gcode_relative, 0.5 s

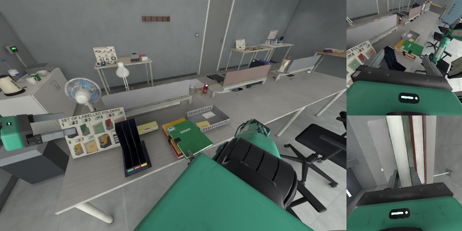R 338 -470 71, 86 -49 -15, -15 5 -99, 33. L 575 -22 521, 4 -93 -36, -100 -5 2, 110. Base. Camera 112 -63 791, 52 -56 -64, -73 -68 0

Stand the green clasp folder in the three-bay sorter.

T1 G91 G1 X-10.1 Y-7.4 Z50.4 A0.3 B-0.5 C7.7 S19.4
